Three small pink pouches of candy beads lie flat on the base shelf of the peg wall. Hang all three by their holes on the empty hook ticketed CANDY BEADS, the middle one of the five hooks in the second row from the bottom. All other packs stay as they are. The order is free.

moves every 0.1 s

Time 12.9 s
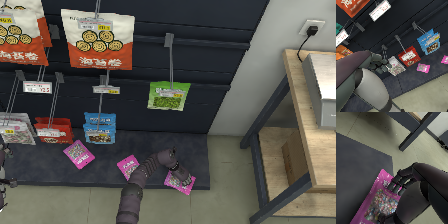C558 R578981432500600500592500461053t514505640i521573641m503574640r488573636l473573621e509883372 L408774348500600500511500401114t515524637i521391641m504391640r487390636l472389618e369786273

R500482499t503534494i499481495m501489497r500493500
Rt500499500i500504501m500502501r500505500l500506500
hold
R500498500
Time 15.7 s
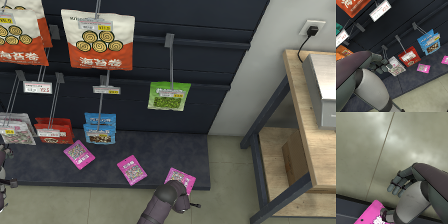C558 R585988404524560576483580442039t515515639i521569640m504570640r488570636l473573621e544850361 L408774348500600500511500401114t515524637i521391641m504391640r487390636l472389618e369786273

hold
hold
hold
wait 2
R500500511504500499500t500502500r500498500l500498500
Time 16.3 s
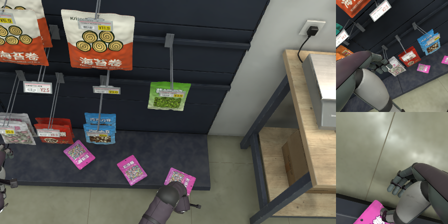C558 R585988404523560577483580443039t515515639i521569640m504570640r488570636l473573621e545850360 L408774348500600500511500401114t515524637i521391641m504391640r487390636l472389618e369786273

R501501522508500498500t500506500i500498500m500499500r500496500l500495500
R504501528511500497500t500504500i500496500m500496500
R505500528511500497500t500504500r500495500l500495500
R506499524508500497500t500503500i500496500m500496500
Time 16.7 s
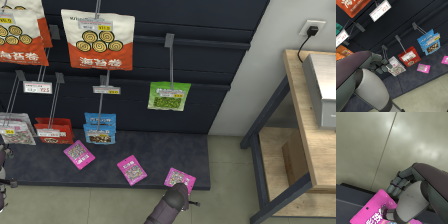C558 R586988413525550583485586452031t515520639i521565640m504566640r488565636l473568621e552854356 L408774348500600500511500401114t515524637i521391641m504391640r487390636l472389618e369786273

R505498519505500498500t500503500i500496500m500496500r500495500l500495500
R503498511503500499500t500503500i500496500m500496500r500496500
Rt500503500i500496500m500496500
Rt499500500i500501500m500501500
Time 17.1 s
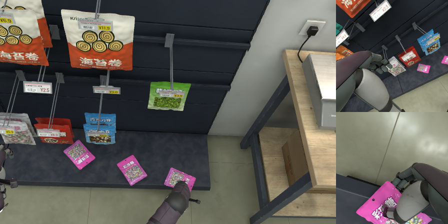C558 R587988418526546585487589456022t516523639i521560640m504561640r488560636l473563621e554856355 L408774348500600500511500401114t515524637i521391641m504391640r487390636l472389618e369786273

Rt500504499i500498500m500499500
Rt500507499i500497499m500498500
Rt500506499m500498500r500496500l500496500
Rt500505499i500497499m500498499r500495500l500495500
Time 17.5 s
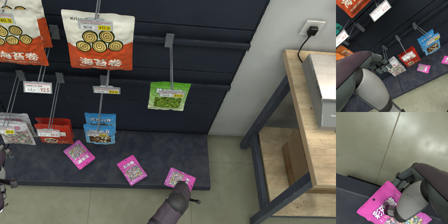C558 R587988418526546585487589456014t515529638i521558639m504560640r488559636l473562621e554856355 L408774348500600500511500401114t515524637i521391641m504391640r487390636l472389618e369786273

Rm500498500
Rt500502500i500498500l500498500
Rt500502500r500498500l500498500
Rt500502500i500498500m500498500
Rt500502500i500498500r500498500l500498500
Rt500502500i500498500m500498500r500498501
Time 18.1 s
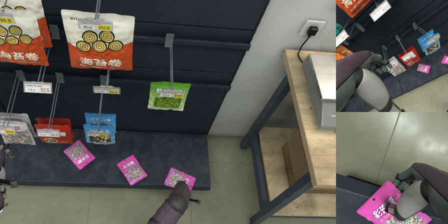C558 R587988418526546585487589456007t516533638i521554639m504557640r488554635l473556621e554856355 L408774348500600500511500401114t515524637i521391641m504391640r487390636l472389618e369786273

Rt500502500i500498500m500498500r500498501l500498500
Rt500502500i500498500r500498500l500498500
Rt500503500i500498500m500498500r500497500l500498500
Ri500498500m500498500l500498500
Ri500498500m500498500r500498500l500498500
Rt500503499i500497499m500498499r500498500l500498500
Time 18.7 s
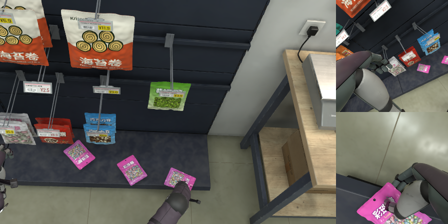C558 R587988418526546585487589456001t516536638i521551640m504553640r488550635l473552621e555856355 L408774348500600500511500401114t515524637i521391641m504391640r487390636l472389618e369786273

Rt500504499r500497500l500498500
R500497501501500500500m500498500
R500493501503500500500
R500487501505501500500
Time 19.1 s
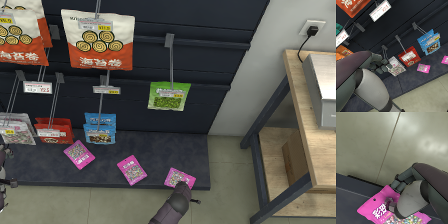C558 R587987418525545586487589457000t514537638i521551639m504551640r488549636l473550621e556855353 L408774348500600500511500401114t515524637i521391641m504391640r487390636l472389618e369786273

R499480500507501500500t501503499i500497500r500498500l500499500
R499475497509500500500t501502500
R500471496511499500500t501503499
R501464498511497497500t502504499i499496499m500499500r500498500l500499500
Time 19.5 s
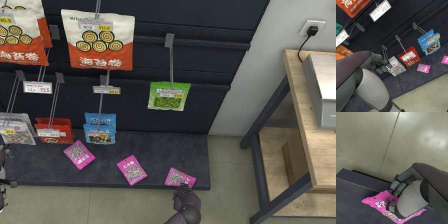C558 R587981418526538589487593465000t514536639i521550640m504551640r488548636l473549621e569853340 L408774348500600499511499401114t515524637i521391641m504391640r487390636l472389618e369786273

R499457501507492490500t502505499
R496451502502487483500t502504499e499466488
R493448503499484479500t502505498m500498499l500499500e488457498
R493448502499484478500r500498499e484456500
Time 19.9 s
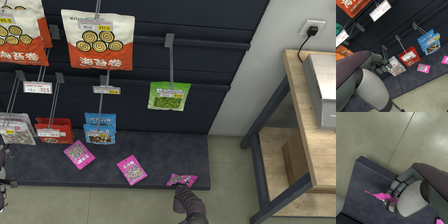C558 R586965418520528594503596471000t514536639i521551641m504550640r487547637l473549621e572843332 L408774348500600499511499401114t515524637i521391641m504391640r487390636l472389618e369786273

R493448502499484478500t501506498e483458498
R492448501499484478500m500499500
R492447501499485478500
R491446501500485477500
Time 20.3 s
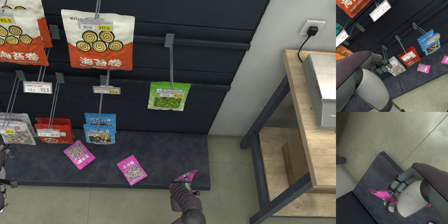C558 R582944419507526596538588473000t516535639i521550641m504550640r487546636l473548621e566827330 L408774348500600500511500401114t515524637i521391641m504391640r487390636l472389618e370786273

R490446500501485477500
R489445500501485477500
R488445499501485478500
R487444499502485478500
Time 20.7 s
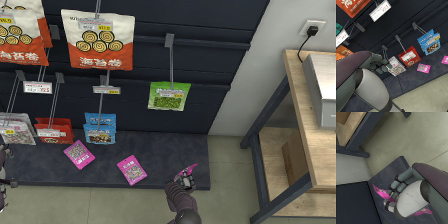C558 R578924419495525597566573484000t516535639i521550641m504550640r487546636l473548621e559814326 L408774348500600500511500401114t515524637i521391641m504391640r487390636l472389618e370786273

R486445498502485477500
R484444499503485477500
R482443499503485477500
R480441498504484478500
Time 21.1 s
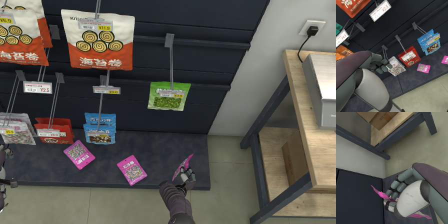C558 R572904418484526595586552500000t516536639i521550641m504550640r487545636l473548621e551802318 L408774348500600499511499401114t515524637i521391641m504391640r487390636l472389618e370786273

R478440497505484478500
R475438497505484479500
R472436497506484480500
R468435497506484482500
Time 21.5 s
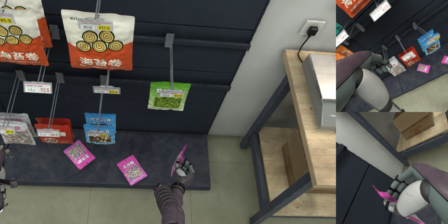C558 R562882417472526592594527520000t516536639i521550641m504550640r487545636l473548621e542792306 L408774348500600499511499401114t515524637i521391641m504391640r487390636l472389618e370786273

R465436496506484484500
R462438496506485487500
R460439495506486490500
R458441495506486493500
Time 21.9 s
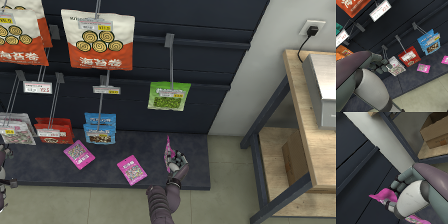C558 R548860415460526588592508539000t516536638i521550641m504550640r487545636l473548621e532784291 L408774348500600500511499401114t515524637i521391641m504391640r487390636l472389618e370786273

R456443494506486495500
R453445493505487497500
R452447492504487499500
R450448492504487501500
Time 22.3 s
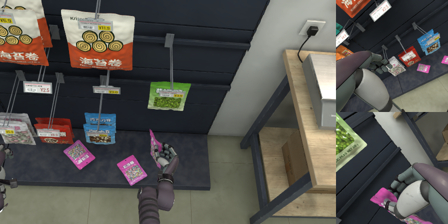C558 R531840413447523582584501554000t516536638i521551641m504549640r487545636l473548621e523782277 L408774348500600500511500401114t515524637i521391641m504391640r487390636l472389618e370786273

R449451490504487502500e486501468
R447452489505488503500
R446455488505488505500
R444457489505487506500
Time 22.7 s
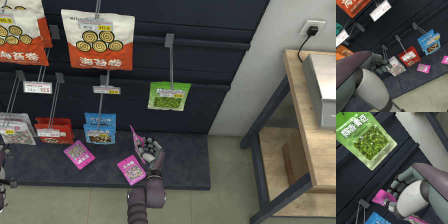C558 R511822409435517574575500566000t516536638i521551641m504549640r487545636l473548621e519782266 L408774348500600500511500401114t515524637i521391641m504391640r487390636l472389618e369786273

R443459490505486507500
R442459492505485508500
R441460496504484508500
R441462500504483509500
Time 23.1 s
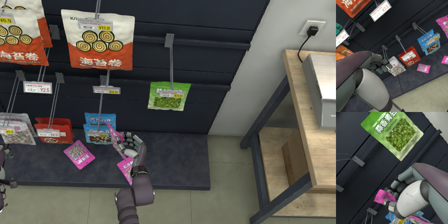C558 R490807405421506561562502579000t516536639i521551641m504549640r487545636l473548621e523784262 L408774348500600500511500401114t515524637i521391641m504391640r487390636l472389618e369786273

R440464506504483509500e515499523
R440465512505483509500
R439465517505484509500
R440466521505484509500t500506499
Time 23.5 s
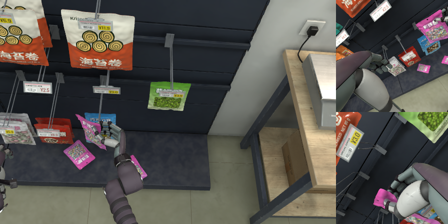C558 R467793408410494544543504590000t516536639i521550641m504549640r487545636l473548621e528784272 L408774348500600500511500401114t515524637i521391641m504391640r487390636l472389618e369786273

R439468525505484509500
R441471526505484509500
R446474525504486509500i500495498
R454478523504488508500t500507498l500499500
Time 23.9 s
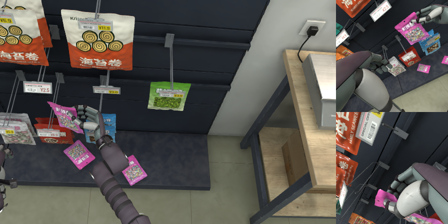C558 R445782416405482524524502597000t516536639i521550641m504550640r487545636l473548621e527783293 L408774348500600500511500401114t515524637i521391641m504391640r487390636l472389618e369786273

R462481519503491507500
R469485516503492506500m500498500
R477488512502494505500
R485493508r500499500
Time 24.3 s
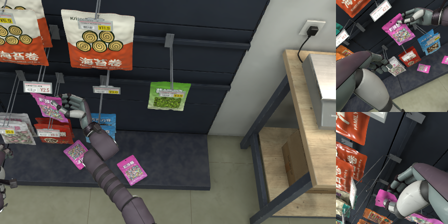C558 R433776421404474513513500599000t516535639i521550640m504549641r487545636l473547621e524785307 L408774348500600500511500401114t515524637i521391641m504391640r487390636l472389618e369786273

R492496504501498502500
hold
hold
hold
